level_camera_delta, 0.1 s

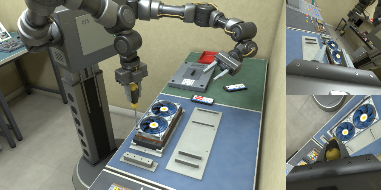R -68 485 756, 0 100 0, 81 0 59, 33. L 247 481 872, -82 27 -51, -57 -28 77, 46. Base. Camera 717, -4 54 84, 100 7 0

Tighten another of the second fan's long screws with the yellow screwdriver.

R500501501500500500467 L500500500 B500500500
